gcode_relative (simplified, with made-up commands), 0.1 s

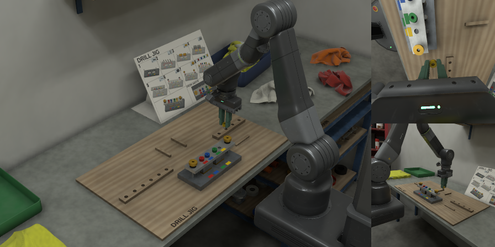R 485 -114 140, 0 -1 -100, 100 1 0, 18. Base. Camera -458 1136 1163, 56 -62 -55, -74 -68 0

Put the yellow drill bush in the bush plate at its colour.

G91 G1 X-10.3 Y20.2 Z-1.8 A0.0 B0.0 C0.0 S0.0
